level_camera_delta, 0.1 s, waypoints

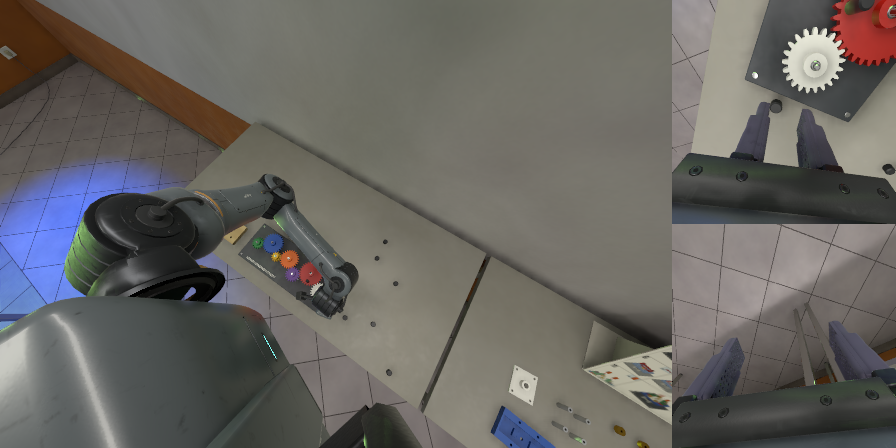R 146 834 -495, 0 100 0, -59 0 81, 94. L -21 849 27, 1 100 0, 36 0 93, 32. Base. Head 54 69. Camera 929, 0 93 36, 100 0 0

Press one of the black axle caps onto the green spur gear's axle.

R499500500500500500500 L510517490500496500500 B501500500 E499500
